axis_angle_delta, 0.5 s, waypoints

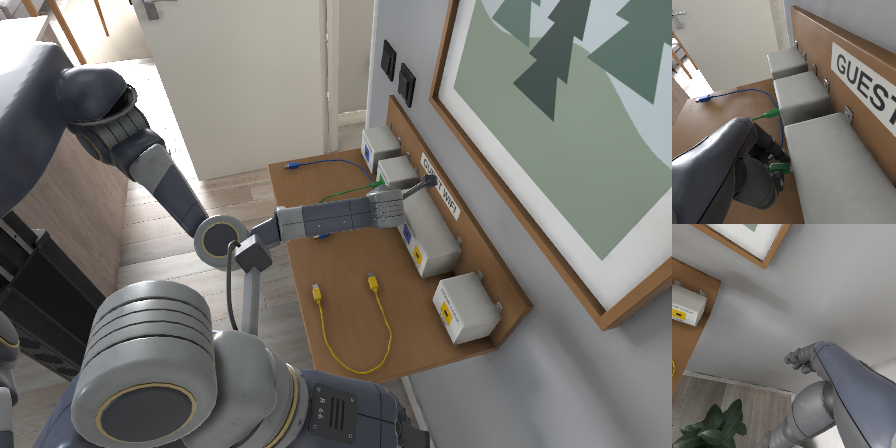R 547 -257 347, 0 0 -100, 100 0 0, 96, tips 15 -12 123, 21 106 124, 4 106 125, -13 107 122, -28 104 102. L 634 296 47, 38 20 -91, 46 -89 0, 0, tips 2 -46 118, 15 -66 128, 6 -45 63, -11 -43 56, -22 -41 51. Base. Camera 543 -343 766, -5 64 -77, 100 9 0

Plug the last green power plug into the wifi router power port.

right position: -0.1 0.1 0.0; rotation: -0.68 -0.73 -0.01 0.1
left position: 0.2 -0.1 -0.1; rotation: -0.20 -0.37 -0.91 0.4; gripper: 1.0; thumb: 1.0 1.6 0.6; index: -0.1 -0.2 -0.2; middle: 0.0 0.1 0.6; ring: 0.0 0.2 0.6; little: 0.0 0.2 0.5
